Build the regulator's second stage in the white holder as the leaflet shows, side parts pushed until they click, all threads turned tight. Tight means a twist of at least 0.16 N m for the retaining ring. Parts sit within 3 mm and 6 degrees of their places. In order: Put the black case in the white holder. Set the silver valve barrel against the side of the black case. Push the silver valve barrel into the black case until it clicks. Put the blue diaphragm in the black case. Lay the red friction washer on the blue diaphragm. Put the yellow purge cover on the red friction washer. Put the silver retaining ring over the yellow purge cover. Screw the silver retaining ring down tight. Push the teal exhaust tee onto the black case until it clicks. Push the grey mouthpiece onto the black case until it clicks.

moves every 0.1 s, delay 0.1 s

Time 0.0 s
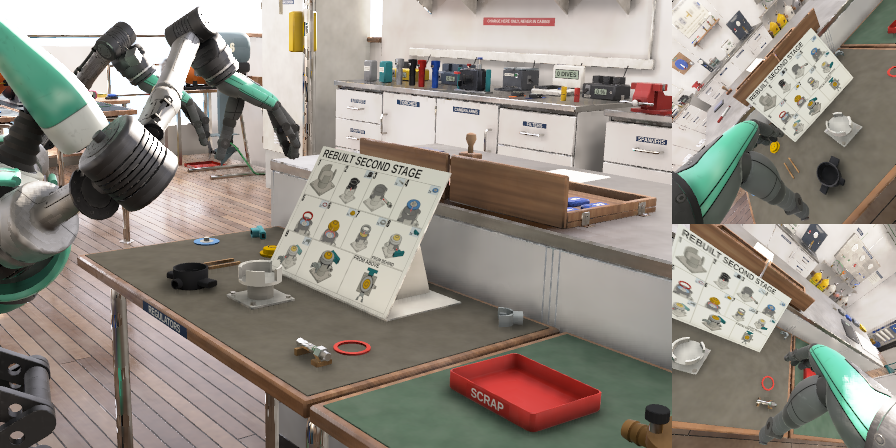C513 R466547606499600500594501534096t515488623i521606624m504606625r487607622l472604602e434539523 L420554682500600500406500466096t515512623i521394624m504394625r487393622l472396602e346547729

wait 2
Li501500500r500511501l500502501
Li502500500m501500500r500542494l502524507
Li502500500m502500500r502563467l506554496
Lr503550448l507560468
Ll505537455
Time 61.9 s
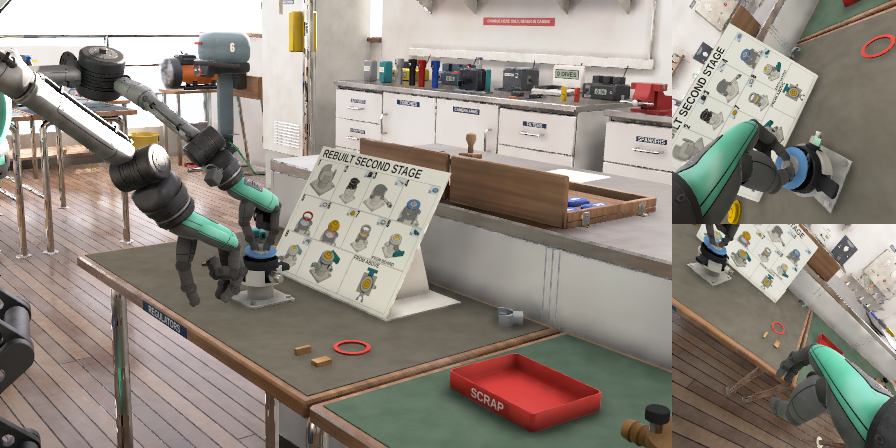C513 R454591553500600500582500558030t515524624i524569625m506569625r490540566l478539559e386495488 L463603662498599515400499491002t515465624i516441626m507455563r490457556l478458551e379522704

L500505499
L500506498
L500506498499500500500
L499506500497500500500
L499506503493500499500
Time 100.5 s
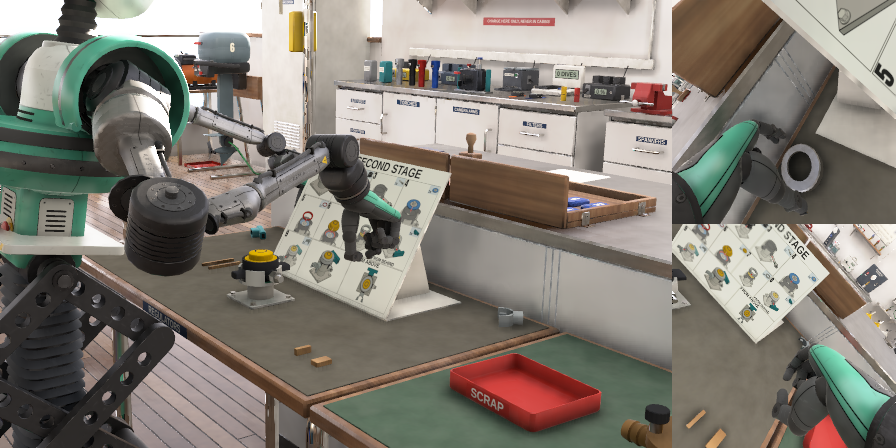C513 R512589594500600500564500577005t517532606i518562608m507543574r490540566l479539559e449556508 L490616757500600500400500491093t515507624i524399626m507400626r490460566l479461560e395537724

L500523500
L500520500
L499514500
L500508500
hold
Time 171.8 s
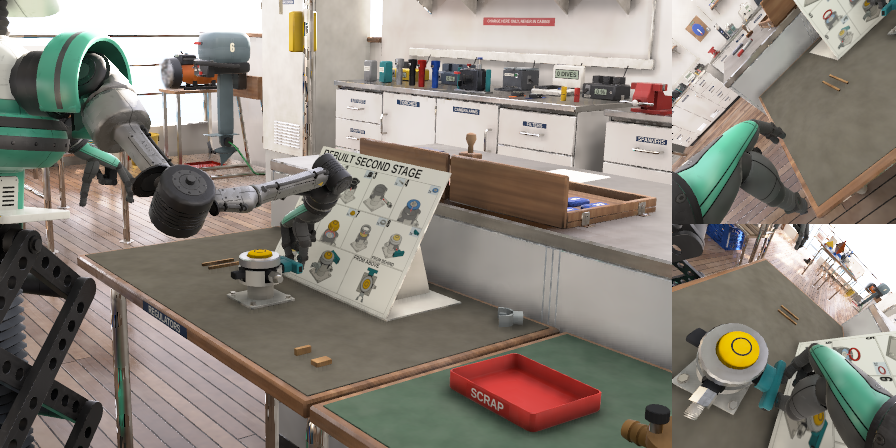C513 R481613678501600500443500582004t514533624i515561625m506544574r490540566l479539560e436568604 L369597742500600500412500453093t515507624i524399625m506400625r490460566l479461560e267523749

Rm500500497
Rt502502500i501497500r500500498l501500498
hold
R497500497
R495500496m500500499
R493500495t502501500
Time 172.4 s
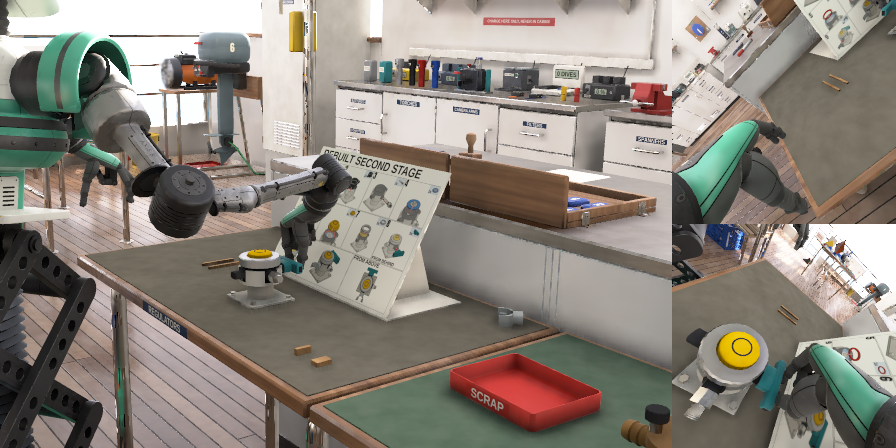C513 R481613678501600500443500582004t513534624i515562626m506544571r490540563l479539557e436568604 L369597742500600500412500453093t515507624i524399625m506400625r490460566l479461560e267523749

R492500494
R490500493m500500501
R489500492t503500500i501497499l500500501
Rr500500501
hold
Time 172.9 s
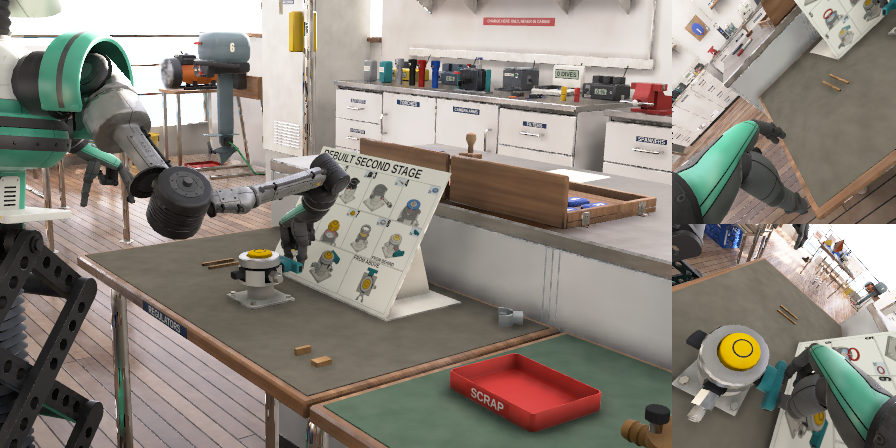C513 R481613677501600500444500583004t511534624i515563626m507544572r490540563l479539557e435569603 L369597742499600500412500453093t515507624i524399625m506400625r490460566l479461560e267523749

hold
R493501495
R496501497m500500501
R500501500e507496503
R504501503
R508501505t503500500
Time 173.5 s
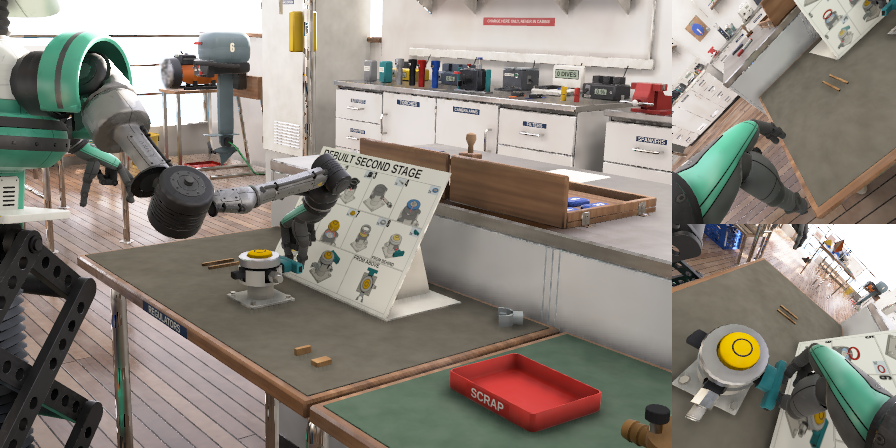C513 R481613678500600500444500583004t513534624i515562626m507544572r490540564l479539558e436568604 L369597742500600500412500453093t515507624i524399625m506400625r490460566l479461560e267523749

R509499506t501501500i500497499m500500499
R507494504t500499500i499501500m500500502r500500502l500500502
R503487502
R501476501
R500468500
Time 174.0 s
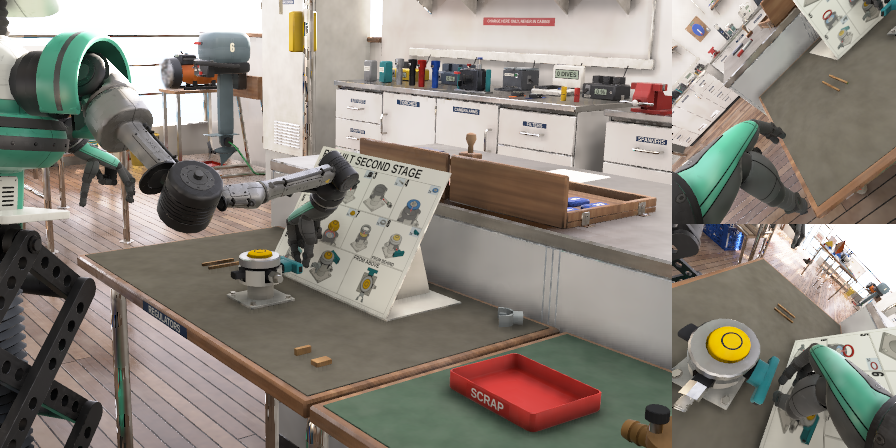C513 R484611679500600500443500582003t515534624i516560625m507544574r490540566l479539559e440566606 L369597742500600501412500453093t515507624i524399625m506400625r490460566l479461560e267523749

R500464500
R500467500
R500476501
R500486500
R500494500
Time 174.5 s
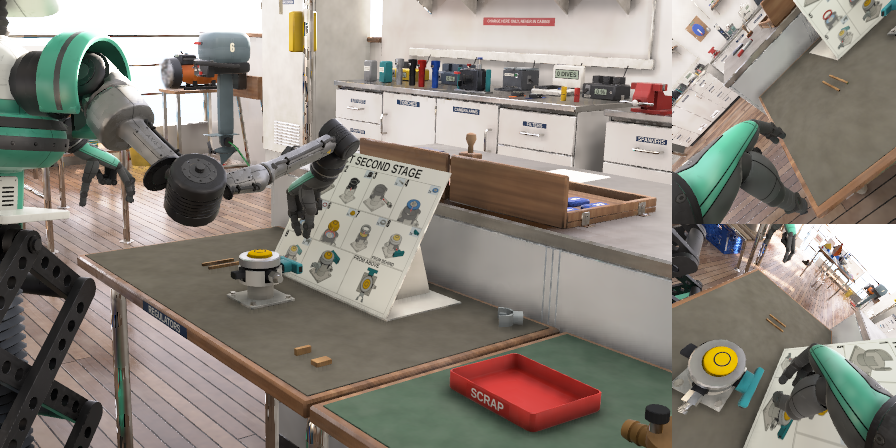C513 R484596680500600500443500582004t515533624i515561625m507544574r490540566l479539560e442564606 L369597742500600501412500453093t515507624i524399625m506400625r490460566l479461560e267523749

hold
hold
hold
hold
B499498499
B498495496
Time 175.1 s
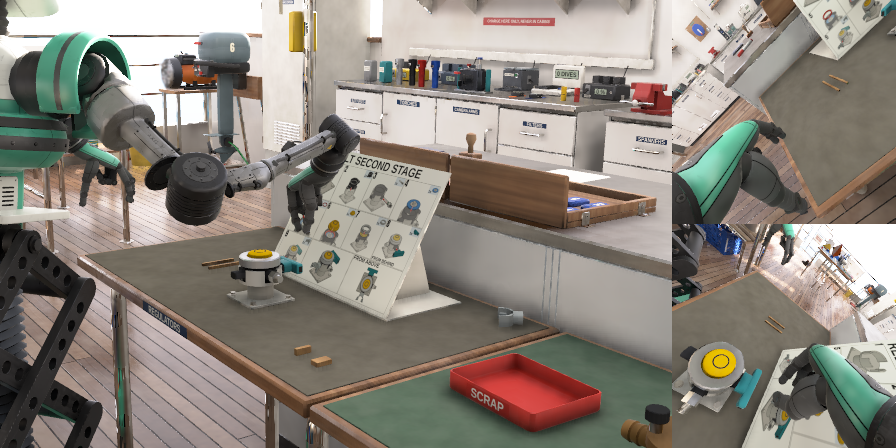C513 R484594680500600500443500582004t515533624i515561625m507544574r490540566l479539560e442563606 L369597742500600501412500453093t515507624i524399625m506400625r490460566l479461560e267523749

B496490492
B494484487
B492478483
B490472478
B487468475
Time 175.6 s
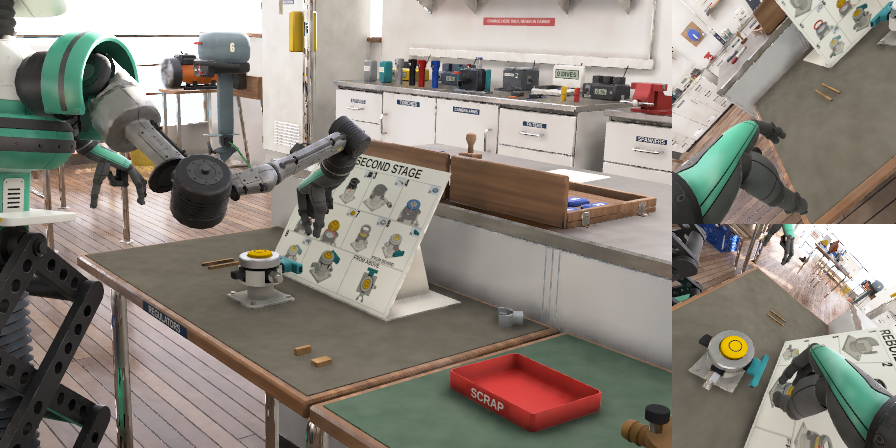C513 R491594669500600499446501584004t515533624i515561625m507544574r490540566l479539560e446563598 L378597736500600500410500457093t515507624i524399625m506400625r490460566l479461560e275523747

B485464471
B484460468
B483456465
B481453463
B480452461
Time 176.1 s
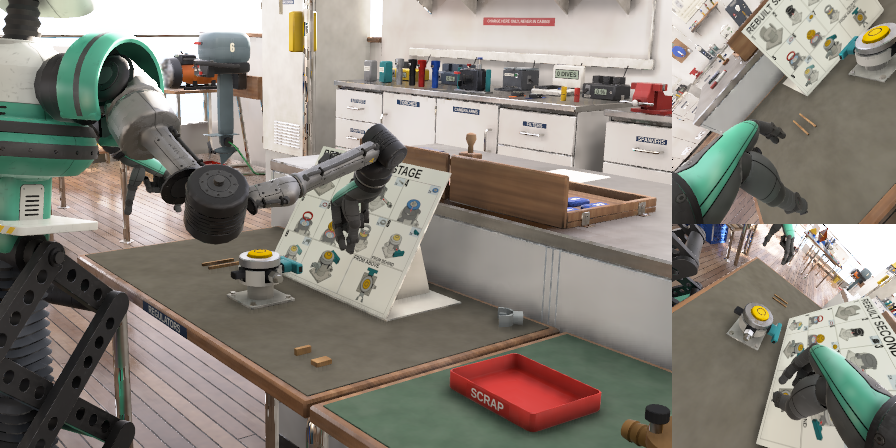C513 R508594638500600499455501590004t515533624i515561625m507544574r490540566l479539560e455563574 L403597717500600500406500467093t515507624i524399625m506400625r490460566l479461560e300523739

B479450459
B479449458
B478448458
B479449459
B479449459
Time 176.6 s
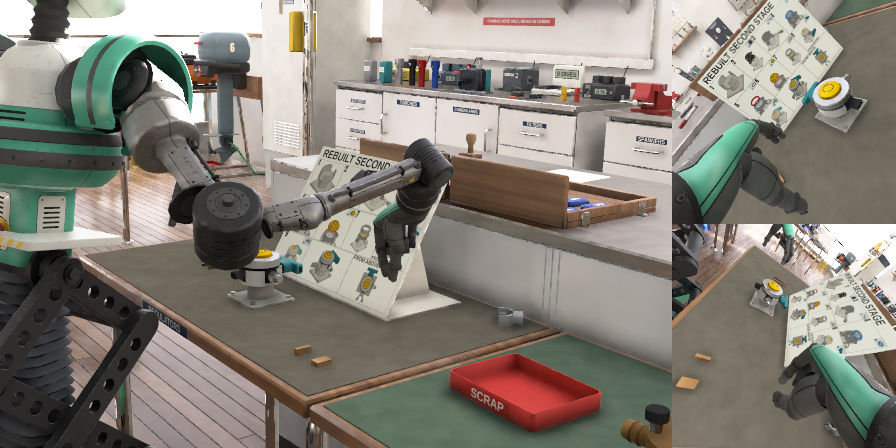C513 R525594595500600500469500595004t515533624i515561625m507544574r490540566l479539560e463563540 L432597688500600501402500480093t515507624i524399625m506400625r490460566l479461560e333523725

B480451460
B481453462
B482457465
B483460468
B485463471
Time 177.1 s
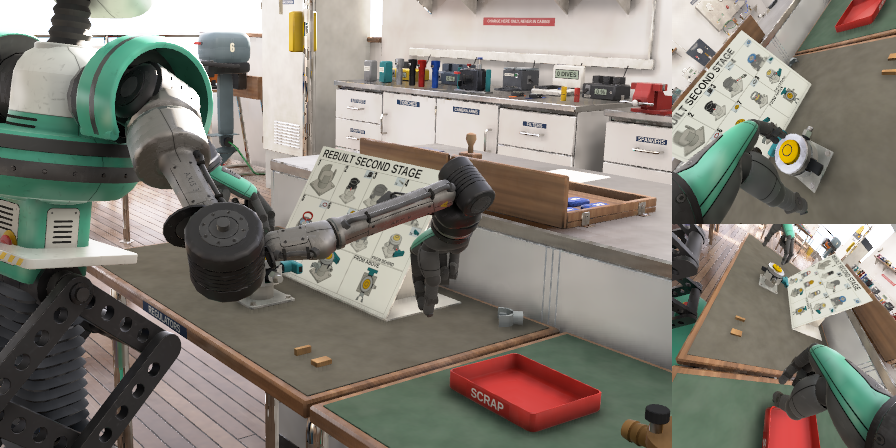C513 R535595553500600500481500598004t515533624i515561625m507544574r490540566l479539560e467563506 L455597657500600501400500494093t515507624i524399625m506400625r490460566l479461560e363523707

B488467474
B490472478
B491478482
B493483487
B496489491
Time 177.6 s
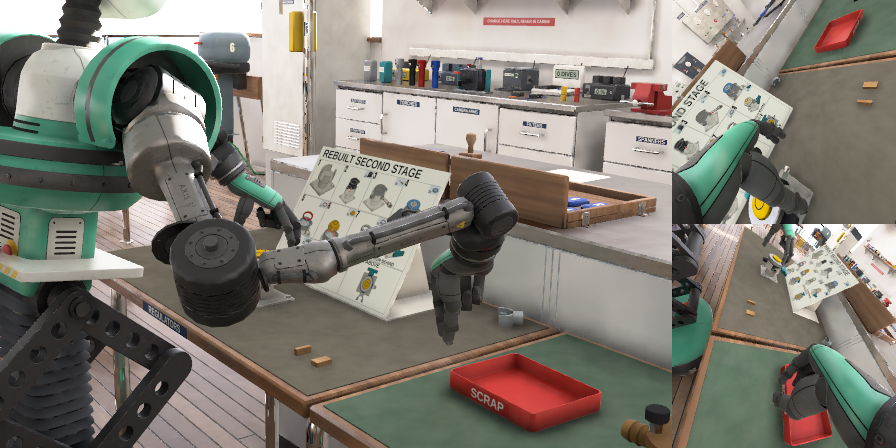C513 R539595528500600500489500599004t515533624i515561625m507544574r490540566l479539560e466563484 L467597637500600501400500501093t515507624i524399625m506400625r490460566l479461560e380523694

hold
hold
hold
hold
hold
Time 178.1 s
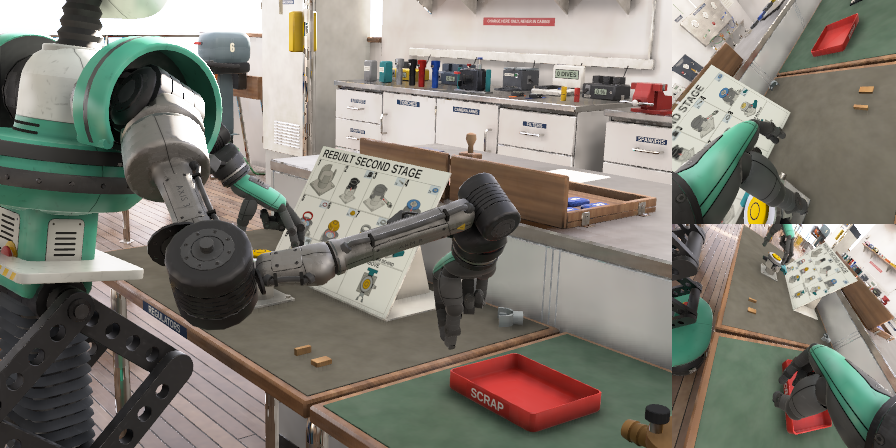C513 R539594525500600499490501600004t515533624i515561625m507544574r490540566l479539560e466563481 L469597635500600501400500503093t515507624i524399625m506400625r490460566l479461560e383523691

hold
hold
hold
R502500506500500499500t500497500i500502500 L495499505500499500500
R505502514500501498500t500492500i499508500 L489498511500498500500
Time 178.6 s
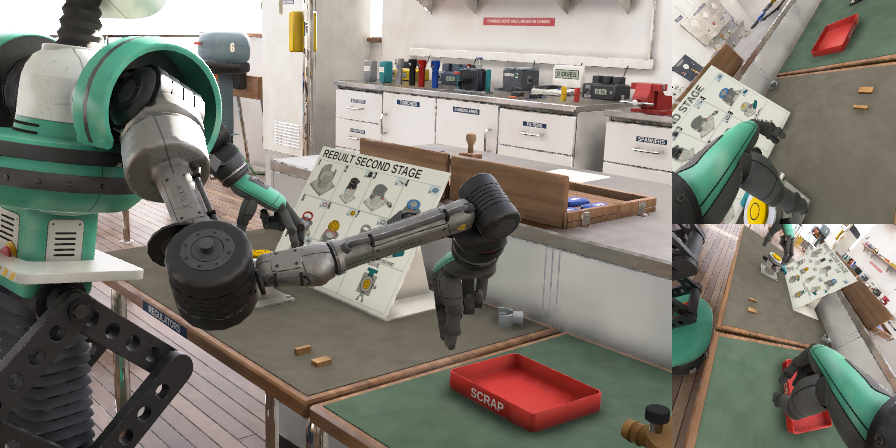C513 R539594525500600500490500600004t515533624i515561625m507544574r490540566l479539560e466563481 L469597635500600501400500503093t515507624i524399625m506400625r490460566l479461560e383523691

R511504531500502497500t500487500i499513500 L478497525500495500500
R516506546500503495500t500483500i500517500 L467497537500492500500
R519506556500503494500t500482500i500517500 L460496545500490500500e437498501
R519507558501504493500t500486500i500513500 L458495546500490500500e434498495
R520507559501504493500 L457495546500490500500e433499488
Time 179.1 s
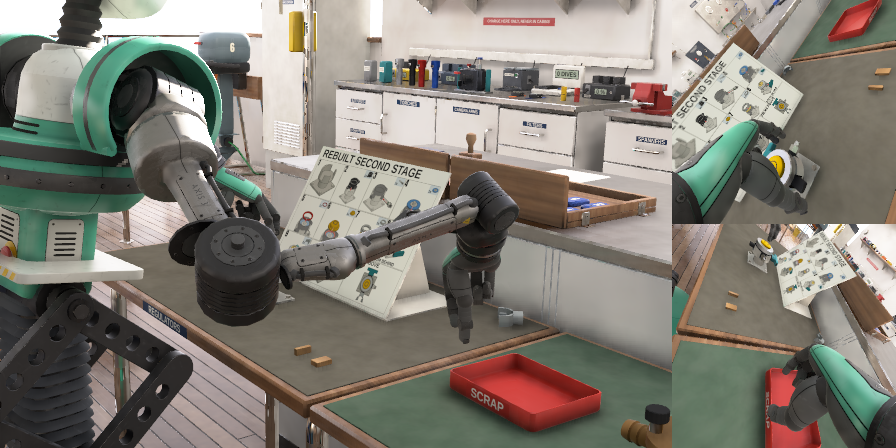C513 R546597544506600499494501600036t515512624i515582625m507544574r490540566l479539560e473563484 L455595651500600501400500491093t515507624i524399625m506400625r490460566l479461560e364523693

R521508559501504493500 L457496546500490501500
R521507560501504492500i500501500 L457495546499490501500
R520508560501504492500 L458496547500491501500
R520508560501504492500 L458495547500491500500
R521508560501504493500 L458495547500490500500
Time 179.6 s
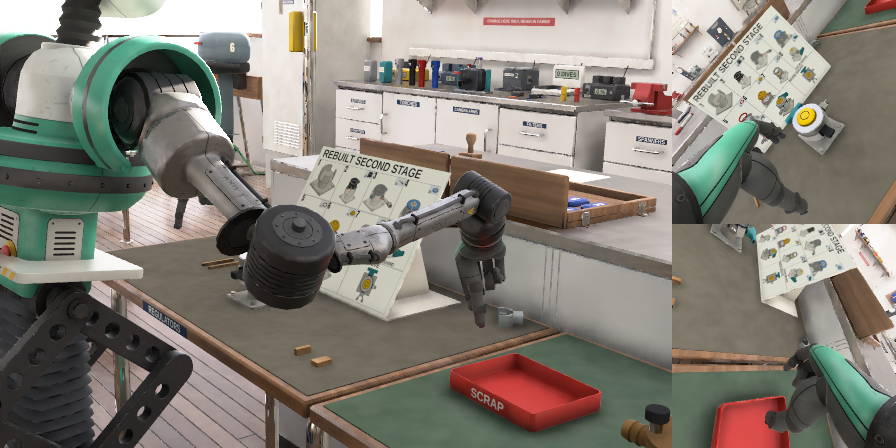C513 R556601573517599499501501600044t515506624i515587625m507544574r490540566l479539560e487561493 L434593674500600500403500474093t515507624i524399625m506400625r490460566l479461560e331525683

R521508561501504493500 L457496547500490501500e459511465
R520507561500504493500 L457496546500490501500e467511467
R520507562500503493500 L460496543500491500500e474511470
R520507561500503492500 L465495538500491500500e482506477
R519508561500504492500 L476497527500494500500e490504486
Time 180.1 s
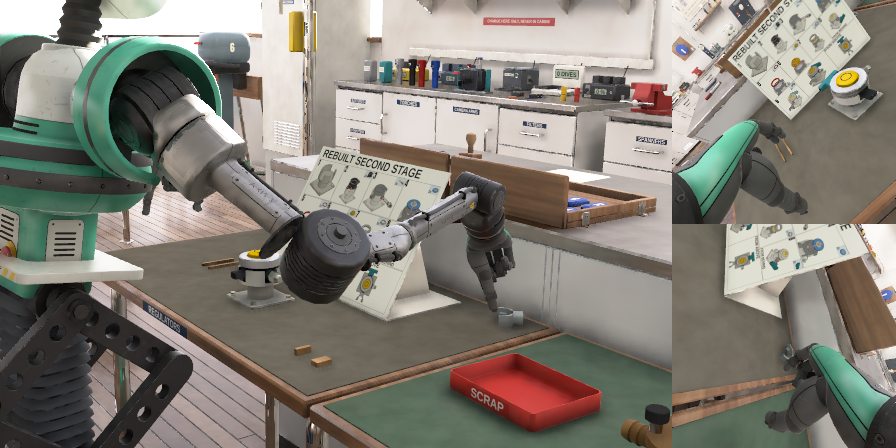C513 R567605602527596497508501600044t515506624i515587625m507544574r490540566l479539560e497567517 L414591697501600500409501459093t515507624i524399625m506400625r490460566l479461560e311530666

R519508560500504493500 L486498515500497501500
R518510556500503493500 L495500506
R515511548500503494500
R509512530500502496500 L500500500
R503511513
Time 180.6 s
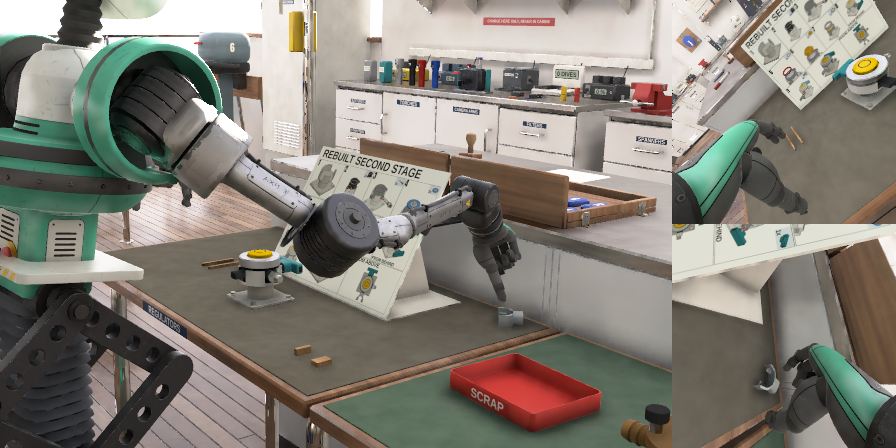C513 R576610628536593494514501599044t515506624i515587625m507544575r490540566l479539560e500567544 L409590703500600500411500455093t515507624i524399625m506400625r490460566l479461560e308531662

R500508502
hold
R500500500
hold
hold
R503500505500501500500
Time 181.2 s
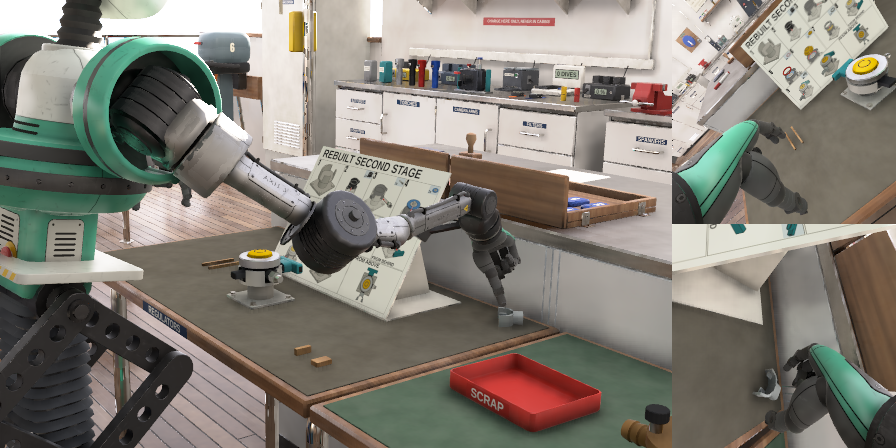C513 R576613630537593495515500599044t515506624i515587625m507544574r490540566l479539560e500567548 L409590703500600500411500455093t515507624i524399625m506400625r490460566l479461560e308531662

R505503510500502499500
R504513510
R501525506
R501528501
R500525500
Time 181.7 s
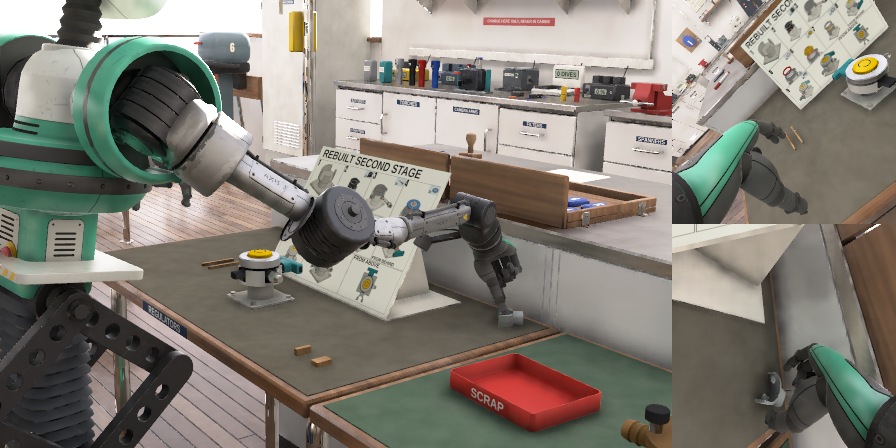C513 R578619633537593494517500599044t515506624i515587625m507544575r490540566l479539560e499567553 L409590703500600500411500455093t515507624i524399625m506400625r490460566l479461560e308531662

R500517499
R499510500
hold
hold
Ri501502500
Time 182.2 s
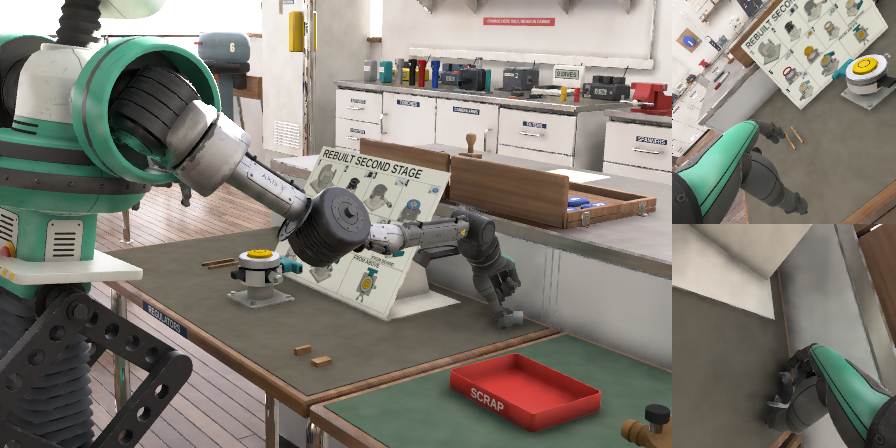C513 R578625633538592495517499599044t515506624i514586625m507544575r490540566l479539560e498567555 L408590702500600500411500455093t515507624i524399625m506400625r490460566l479461560e308531662

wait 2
R499499498
R498496498i502503500
R498495498
Ri500500501
Ri499499500
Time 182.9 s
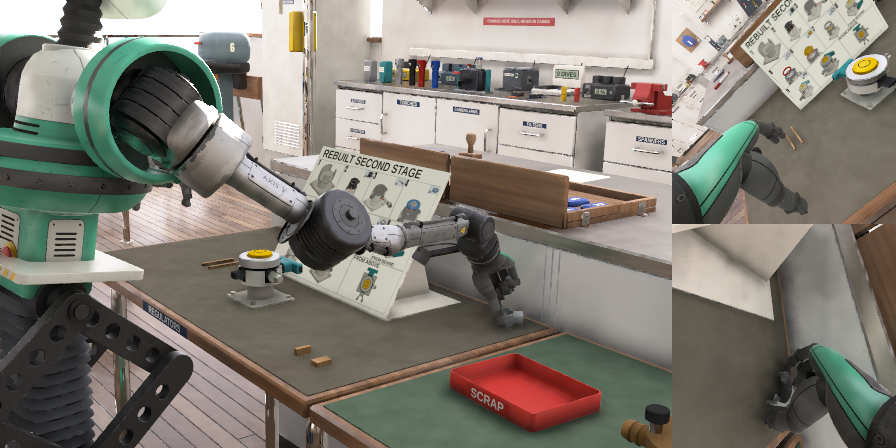C513 R578624632538592494517500599045t515506624i516589625m507544574r490540566l479539560e498568554 L409590703500600500411500455093t515507624i524399625m506400625r490460566l479461560e308531662

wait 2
Rt500505500i500496500
Ri500494500
Rt500505500
Rt500504500i500495500
Ri500495500
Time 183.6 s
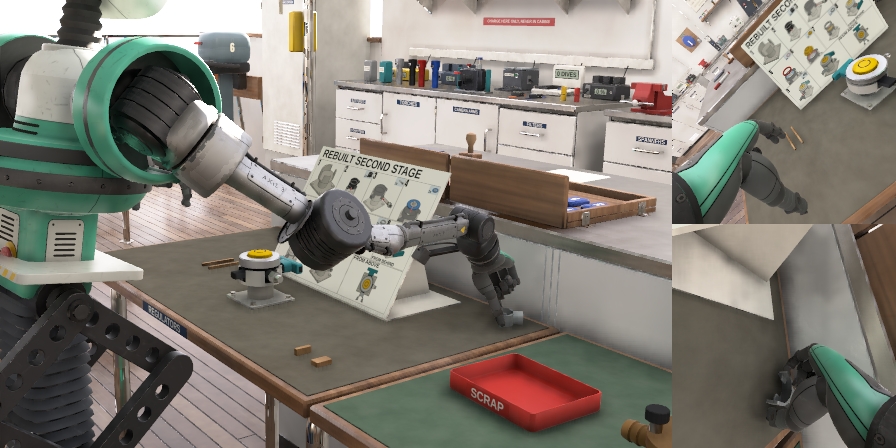C513 R577623632537593494517500599037t515511624i515582625m507544575r490540566l479539560e498568554 L409590703500600500411500455093t515507624i524399625m506400625r490460566l479461560e308531662

Rt500503500i500495500
Rt500503500i500495500
Rt500504500
Rt501514498i501486498m500500497r500500498l500500498
Rt502524496i502477495r500500497l501500497
Rt502526495i503476494m500500497r500500497
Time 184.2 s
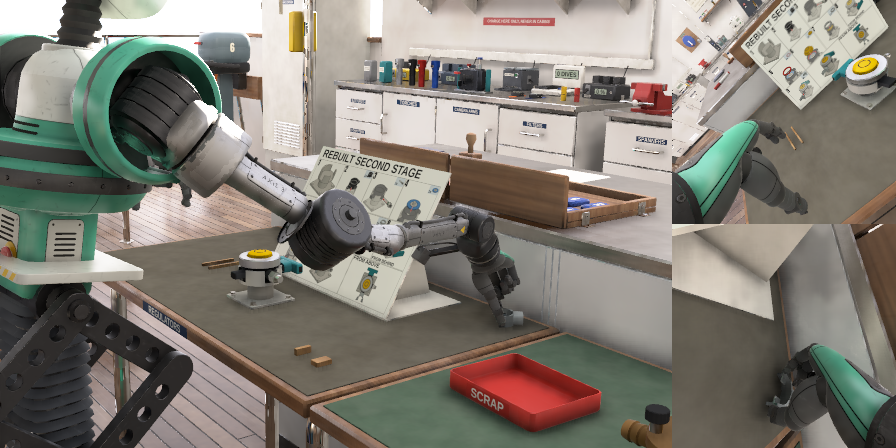C513 R577623632537593494517500599031t515515624i515577625m507544573r490540565l479539559e498568554 L409590703500600500411500455093t515507624i524399625m506400625r490460566l479461560e308531662

Rt502527494i503473493m500500497r500500497l501501497
Rt502527494m500500497r500500497
Rm500500497r500500497l500500498
Ri505474494m500500497r500500497l500500498
R500499500
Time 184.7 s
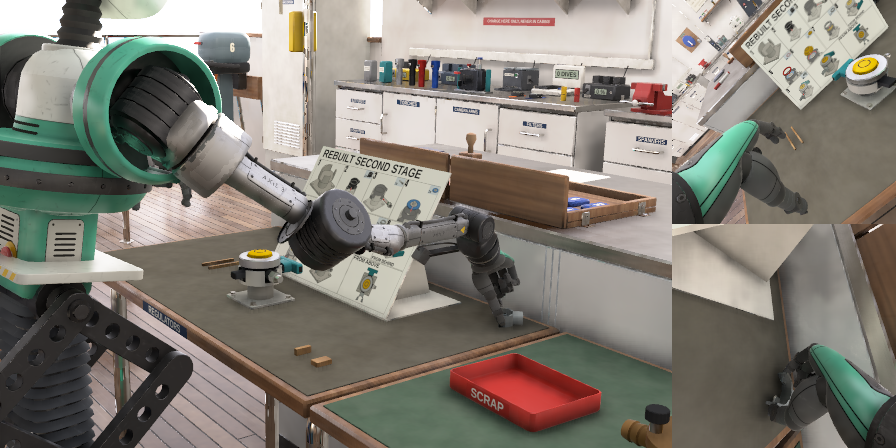C513 R577623632537593494517500599030t515516624i514576625m507544568r490540560l479540555e498568554 L409590703500600500411500455093t515507624i524399625m506400625r490460566l479461560e308531662

R500495500m500500497r500501497l500501498
R500487500
R498471499i502473493m500500497l500501498
R495457498500499500500m500501498r499501499
R490447496500498500500
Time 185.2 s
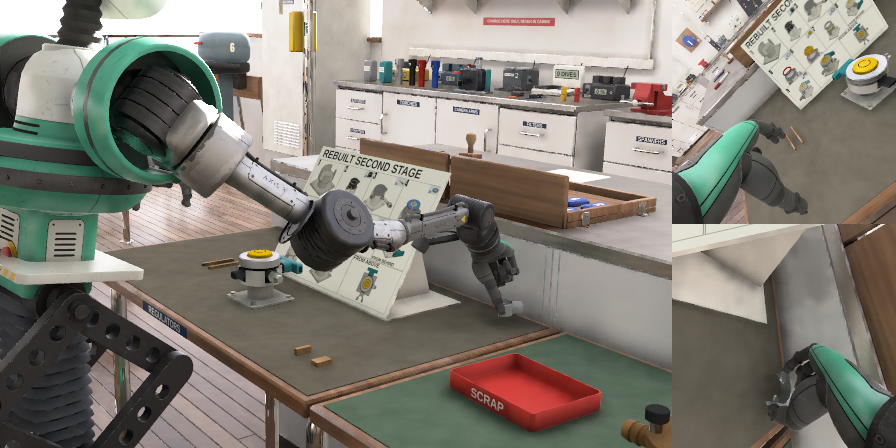C513 R577616632538592494516500599029t515516624i516576625m507544564r491541557l479541552e499568552 L409590703500600500411500455093t515507624i524399625m506400625r490460566l479461560e308531662

R484444495500497501500
R478444495500496501500r500502499
R473447495500495500500
R465455494500494500500
R457464494500492501500
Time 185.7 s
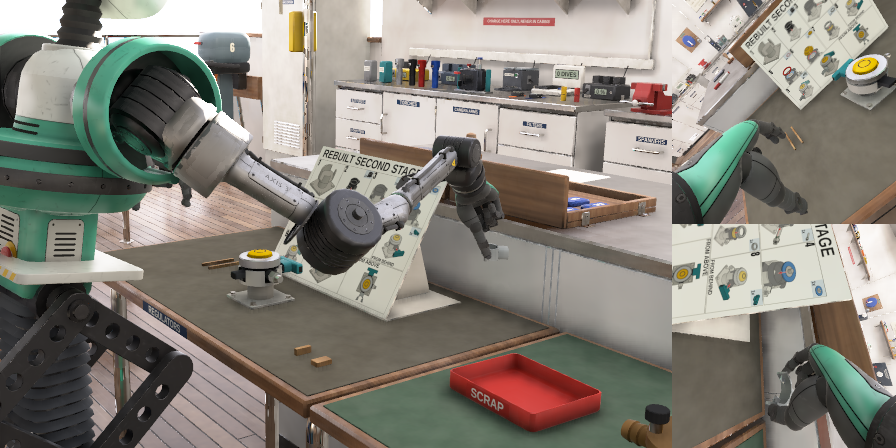C513 R567589630539592497510500600030t515516624i515576625m507545563r490543556l478541551e502566543 L409590703500600500411500455093t515507624i524399625m506400625r490460566l479461560e308531662

R449475495500491501500
R445483496500490501500
R442492497500490501500
R441496498500490501500
R441500500499490501500
